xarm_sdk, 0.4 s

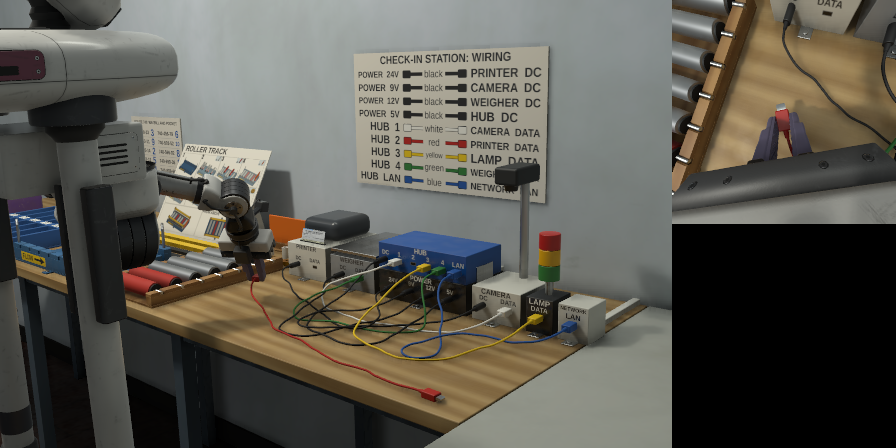R 720 249 55, 43 25 -87, 49 -87 -1, 17. Base. Camera -360 -1030 523, 71 67 -21, 68 -73 -4
arm.set_servo_cartesian([720.0, 249.0, 55.4, -179.4, -29.8, 29.3])
arm.set_gripper_position(130)
base.move(0.0, 0.0, 0.0)

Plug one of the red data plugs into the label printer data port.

arm.set_servo_cartesian([770.2, 244.7, 53.2, -179.5, -29.8, 11.8])
arm.set_gripper_position(0)
